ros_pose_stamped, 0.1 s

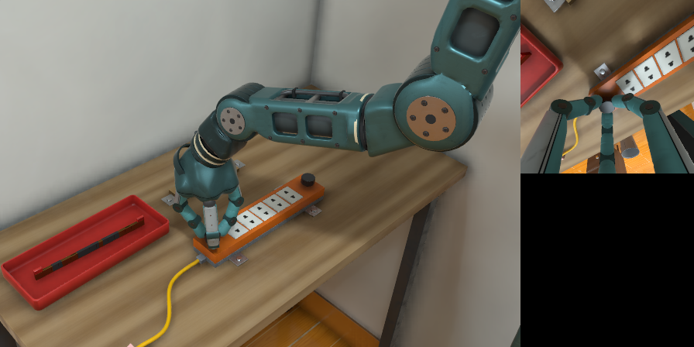R 397 112 47, -9 -4 -100, -90 -43 10, 18, tips 0 -17 152, 15 8 152, -15 9 151. Base. Camera -174 577 733, 57 -56 -61, -67 -74 5
pose: {position: {x: 0.3972, y: 0.1125, z: 0.0467}, orientation: {x: 0.845, y: -0.532, z: -0.027, w: 0.041}}
gripper: {position: 0.0178}
thumb: {thumb_x: 0.0000, thumb_y: -0.0174, thumb_z: 0.1515}
index: {index_x: 0.0146, index_y: 0.0084, index_z: 0.1517}
middle: {middle_x: -0.0150, middle_y: 0.0086, middle_z: 0.1514}
base: {forward: 0.0000, left: 0.0000, turn_left: 0.000}

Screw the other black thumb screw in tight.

pose: {position: {x: 0.3980, y: 0.1130, z: 0.0471}, orientation: {x: 0.849, y: -0.526, z: -0.027, w: 0.043}}
gripper: {position: 0.0028}
thumb: {thumb_x: 0.0000, thumb_y: -0.0079, thumb_z: 0.1470}
index: {index_x: 0.0036, index_y: 0.0004, index_z: 0.1452}
middle: {middle_x: -0.0049, middle_y: -0.0004, middle_z: 0.1449}
base: {forward: 0.0001, left: 0.0000, turn_left: 0.000}
